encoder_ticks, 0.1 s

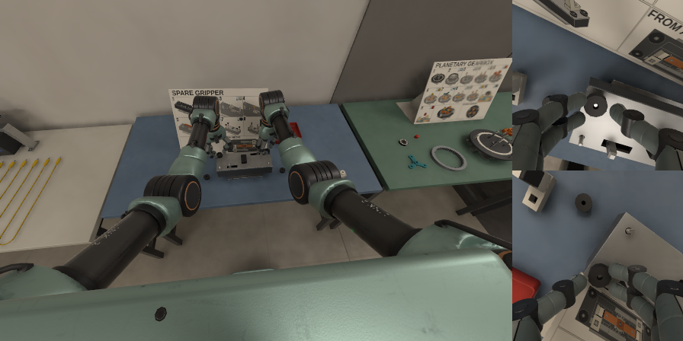R joints 48 -13 45 -9 -95 -117, 638 -109 906, 0 0 -100, -60 80 0, 22, tips 0 -20 145, 12 19 146, -12 19 146. L joints 48 -14 46 -9 -94 117, 637 102 905, 0 0 -100, 29 -96 1, 24, tips 0 21 145, 12 -19 146, -12 -20 147. Torso joints 782. Base. Camera 124 -7 1530, 54 -5 -84, -10 -100 0
2600,1897,2565,1947,972,712,22,0,-20,145,12,19,146,-12,19,146,2593,1889,2574,1944,973,3374,24,0,21,145,12,-19,146,-12,-20,147,782,0,0,2048

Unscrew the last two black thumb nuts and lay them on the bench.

2592,1897,2580,1946,965,1040,26,0,-22,146,12,21,147,-12,21,146,2587,1889,2584,1943,967,3043,26,0,22,146,12,-21,147,-12,-21,147,781,0,0,2048
